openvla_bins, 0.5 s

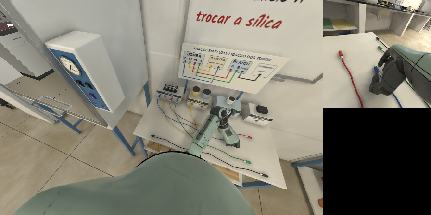R 476 225 755, 36 48 80, 30 75 -59, 21, tips 22 29 129, 22 84 130, 8 53 89, -14 48 79. Base. Camera 756, 0 -62 -79

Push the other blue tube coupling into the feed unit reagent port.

131 150 136 128 127 129 30 129 131 127 129 125 127 128 128 127 128 128 127 128 128 128
